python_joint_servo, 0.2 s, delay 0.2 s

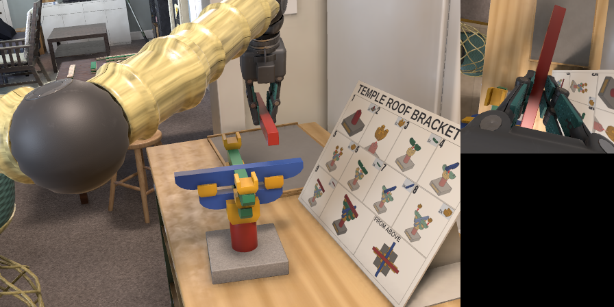R joints 102 58 90 107 108 82 -28, 718 -231 250, 7 31 -95, 98 -21 0, 19. Torso joints 639. Camera 400 -1163 560, 23 90 -38, 96 -28 -7
arm.servo_j([1.786, 1.009, 1.579, 1.872, 1.884, 1.430, -0.486])
arm.gripper.move(0.019)
torso.move(0.639)

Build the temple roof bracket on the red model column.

arm.servo_j([1.798, 1.205, 1.630, 1.965, 1.933, 1.529, -0.600])
arm.gripper.move(0.012)
torso.move(0.642)
